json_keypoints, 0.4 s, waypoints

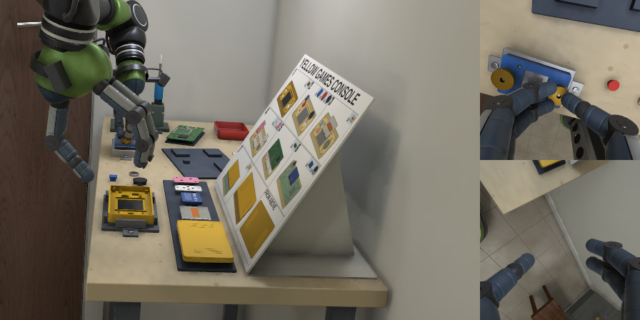R 455 -121 189, 44 10 -89, 90 -3 44, 59, tips 0 -38 145, 12 38 147, -12 38 147. L 237 560 50, 0 -1 -100, 55 -84 1, 5, tips 0 10 142, 12 -12 145, -12 -13 145. Base. Camera 761 -967 443, -17 95 -26, 97 20 9
{"right": {"points": [402.3, -133.3, 296.1, 419.1, -120.2, 171.5, 490.4, -122.7, 206.1], "thumb": [0.0, -38.5, 145.1], "index": [11.5, 37.9, 146.6], "middle": [-11.5, 37.9, 146.6]}, "left": {"points": [236.3, 561.3, 169.6, 243.8, 549.4, 49.7, 229.9, 570.6, 49.4], "thumb": [0.0, 9.9, 141.7], "index": [11.5, -12.2, 145.1], "middle": [-11.5, -13.0, 145.4]}, "base": [0.0, 0.0, 0.000]}

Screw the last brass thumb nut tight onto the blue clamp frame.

{"right": {"points": [402.3, -133.1, 296.4, 419.1, -120.1, 171.8, 490.5, -122.6, 206.5], "thumb": [0.0, -38.8, 145.1], "index": [11.5, 38.8, 146.4], "middle": [-11.5, 38.8, 146.4]}, "left": {"points": [235.5, 561.9, 167.8, 238.2, 550.7, 47.9, 233.1, 570.1, 47.7], "thumb": [0.0, -11.4, 129.6], "index": [11.5, 6.4, 135.7], "middle": [-11.5, 7.3, 135.1]}, "base": [0.0, 0.0, 0.001]}
